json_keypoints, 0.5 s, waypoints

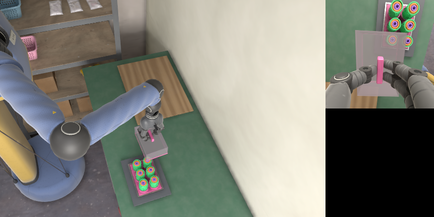R 643 -560 1059, 0 1 -100, -100 1 0, 8, tips 0 -15 176, 15 15 178, -15 15 177. Camera 335 -1280 2363, 26 53 -81, 92 -38 5
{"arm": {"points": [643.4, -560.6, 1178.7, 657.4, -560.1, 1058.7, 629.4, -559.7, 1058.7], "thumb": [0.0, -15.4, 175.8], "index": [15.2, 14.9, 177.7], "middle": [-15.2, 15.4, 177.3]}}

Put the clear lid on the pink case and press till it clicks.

{"arm": {"points": [570.7, -679.3, 1177.7, 580.2, -679.3, 1057.6, 560.3, -678.3, 1057.7], "thumb": [0.0, 5.7, 165.6], "index": [15.2, -1.7, 170.6], "middle": [-15.2, -0.3, 170.7]}}
